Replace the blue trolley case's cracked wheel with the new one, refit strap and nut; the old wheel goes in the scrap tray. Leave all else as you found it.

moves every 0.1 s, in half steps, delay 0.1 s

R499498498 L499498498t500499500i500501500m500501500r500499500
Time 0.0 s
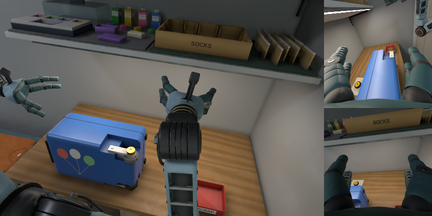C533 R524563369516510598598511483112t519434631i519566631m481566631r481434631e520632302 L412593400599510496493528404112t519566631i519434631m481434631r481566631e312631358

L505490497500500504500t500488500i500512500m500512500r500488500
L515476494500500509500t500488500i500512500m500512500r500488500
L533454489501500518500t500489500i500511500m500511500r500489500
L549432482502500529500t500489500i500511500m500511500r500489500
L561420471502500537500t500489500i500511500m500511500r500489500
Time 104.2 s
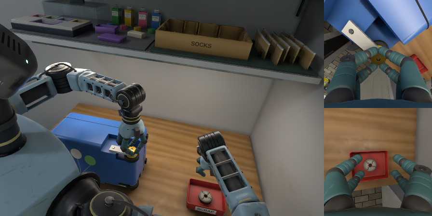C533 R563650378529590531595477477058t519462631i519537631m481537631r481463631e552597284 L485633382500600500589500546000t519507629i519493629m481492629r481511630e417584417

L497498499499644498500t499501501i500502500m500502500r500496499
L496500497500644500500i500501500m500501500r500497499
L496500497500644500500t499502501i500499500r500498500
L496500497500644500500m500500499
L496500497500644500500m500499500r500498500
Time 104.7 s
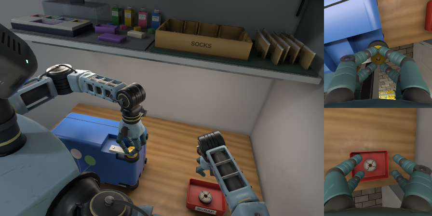C533 R563650378529590531595477477058t519462631i519537631m481537631r481463631e552597284 L485633382500600500578500438002t519509630i519491630m481491630r481512631e417586417

L495500498500646500500t500501500
L495500498500646500500i500500501r500499499
L495500498500646500500t500501500
L495500498500644500500t499501501
L496500500500644500500
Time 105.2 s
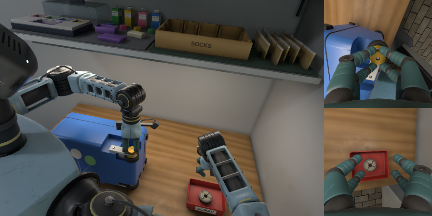C533 R563650378529590531595477477058t519462631i519537631m481537631r481463631e552597284 L485633382500600500485500401005t519510630i519489631m481490630r481511630e417587417

L496500500500644500500i500501499
L497500499500644500500
L497500499500644500500
L497500499500644500500r500500501
L497500499500644500500
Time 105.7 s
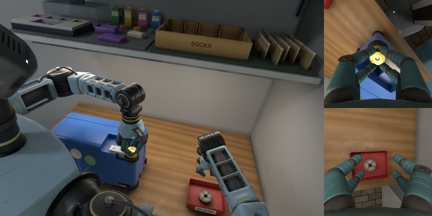C533 R563650378529590531595477477058t519462631i519537631m481537631r481463631e552597284 L485633382500600500407500463006t519511631i519488631m481490630r481511630e417588417

L497500499500638500500i500501500m500499501
L496500497500600500500t500502500i500499500m500497501r500502500
Lt500506500i500496500m500494501r500505500
L496500497t500508500i500493500m500492500r500508500
Lm500492500
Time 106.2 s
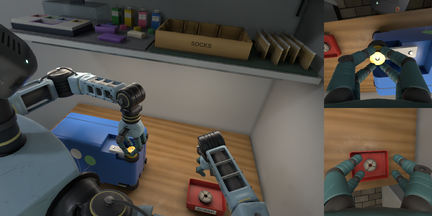C533 R563650378529590531595477477058t519462631i519537631m481537631r481463631e552597284 L485633382500600499407500535012t519515631i519486631m481487631r481514631e417589417

Lm500494500
Lm500497500
Lm500499500
Lm500501500
hold
hold
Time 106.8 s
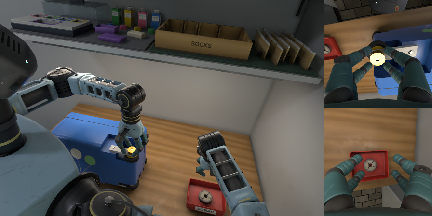C533 R563650378529590531595477477058t519462631i519537631m481537631r481463631e552597284 L485633382500600499407500536022t519519631i519481631m481480631r481519631e417589417

L497498499502456499500
L497498499500412500500
L497500499500376500500
L497500499500364500500
L497500499500362500500
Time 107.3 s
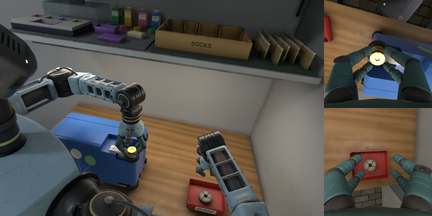C533 R563650378529590531595477477058t519462631i519537631m481537631r481463631e552597284 L485633382500600500402500479022t519519631i519481631m481481631r481519631e417588417

L497498499500360500500
L497498499500362500500
L496498500500360500500
L497498499500362500500
L497500499500360500500
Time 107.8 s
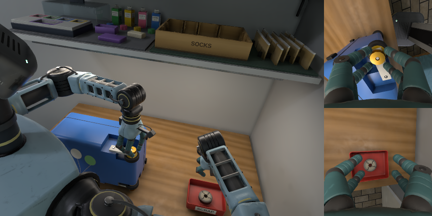C533 R563650378529590531595477477058t519462631i519537631m481537631r481463631e552597284 L485633382500600500466500406022t519519631i519481631m481481631r481519631e417587417

L497500499500362500500
L497500499502362499500
L496498500502362499500
L496498500502362499500
L497498499499360498500
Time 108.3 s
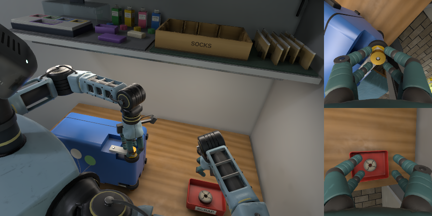C533 R563650378529590531595477477058t519462631i519537631m481537631r481463631e552597284 L485633382500600500561500421022t519519631i519481631m481481631r481519631e417586417

L497498499499360498500
L497500499500360500500
L497500499500362500500
L497500499500362500500
L497498499500362500500
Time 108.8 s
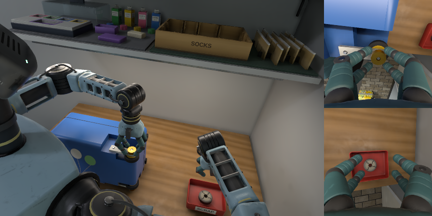C533 R563650378529590531595477477058t519462631i519537631m481537631r481463631e552597284 L485633382500600500600500509022t519519631i519481631m481481631r481519631e417585417

L497498499500362500500
L497498499500360500500
L497498499500360500500
L497498499499360498500
L497500499499362498500
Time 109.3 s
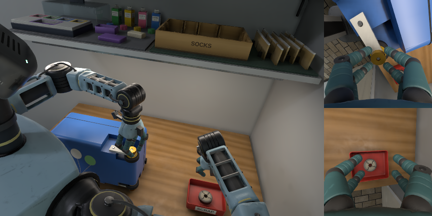C533 R563650378529590531595477477058t519462631i519537631m481537631r481463631e552597284 L485633382500600500545500589022t519519631i519481631m481481631r481519631e417583417

L497500499500362500500
L496500500500362500500
L497498499500368500500
L497498499499406498500
hold
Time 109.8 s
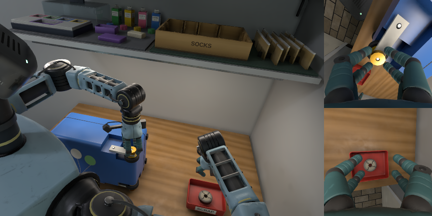C533 R563650378529590531595477477058t519462631i519537631m481537631r481463631e552597284 L485633382500600500455500589022t519519631i519481631m481481631r481519631e417581417

L497500499500482500500
L496500500500496500500t500495500i500505500m500505500r500495500
hold
Lt500495500r500495500
Lt500499500i500501500m500501500r500499500
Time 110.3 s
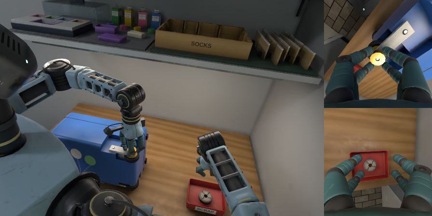C533 R563650378529590531595477477058t519462631i519537631m481537631r481463631e552597284 L485633382500600500448500585012t519514631i519485631m481485631r481515631e416581417

Lt500496499i500506498m500507498r500494498
Lt500494497i500509496m500510496r500490496
Li500509497
Lt500497499i500506498m500507498r500494498
L496498497500508500500t500499500i500504499m500504499r500496499
L496498497500546500500i500503499
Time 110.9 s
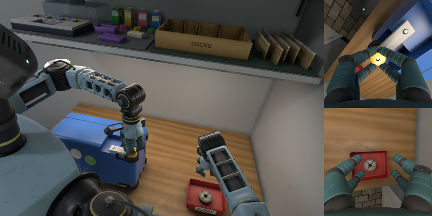C533 R563650378529590531595477477058t519462631i519537631m481537631r481463631e552597284 L485633382500600500449500586003t519510629i519490629m481489630r481511630e416581417

L495498498500590500500i500504499m500505498r500495498
L495498498500624500500t500498500i500505499m500506498r500494498
L495498498500638500500t500497499i500506497m500507497r500493497
L495498498500642500500
L496498500500642500500t500497499i500506498r500492498
